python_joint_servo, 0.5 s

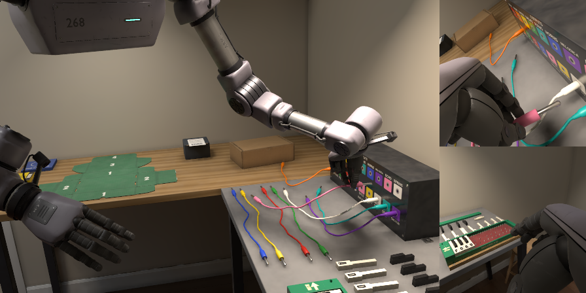R joints -44 5 135 51 -46 -11, 257 -130 252, 10 66 -75, 97 8 21, 96, tips 15 -12 123, 26 105 124, 5 106 125, -16 106 122, -40 102 103. L joints 0 28 77 4 -106 144, 291 570 152, 5 7 -100, 86 -51 0, 6, tips 14 -34 125, 21 -56 126, 5 -54 125, -12 -42 56, -28 -39 51. Torso joints 685. Base. Camera 877 -357 596, -75 59 -29, 63 77 -6
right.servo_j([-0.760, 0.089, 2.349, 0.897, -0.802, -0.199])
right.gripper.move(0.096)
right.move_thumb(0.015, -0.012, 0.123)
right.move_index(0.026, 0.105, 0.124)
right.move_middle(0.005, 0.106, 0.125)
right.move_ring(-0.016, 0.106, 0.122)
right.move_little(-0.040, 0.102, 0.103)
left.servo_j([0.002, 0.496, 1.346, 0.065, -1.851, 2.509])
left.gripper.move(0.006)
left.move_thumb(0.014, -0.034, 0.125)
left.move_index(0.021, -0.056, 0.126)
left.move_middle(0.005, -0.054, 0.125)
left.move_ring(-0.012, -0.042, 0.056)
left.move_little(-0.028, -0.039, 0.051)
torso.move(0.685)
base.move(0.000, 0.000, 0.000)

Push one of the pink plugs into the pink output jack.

right.servo_j([-0.759, 0.088, 2.349, 0.897, -0.803, -0.199])
left.servo_j([0.046, 0.496, 1.241, 0.054, -1.789, 2.492])
left.gripper.move(0.000)
left.move_thumb(0.022, -0.071, 0.107)
left.move_index(0.019, -0.035, 0.117)
left.move_middle(0.005, -0.039, 0.116)
left.move_ring(-0.012, -0.043, 0.056)
left.move_little(-0.028, -0.040, 0.051)
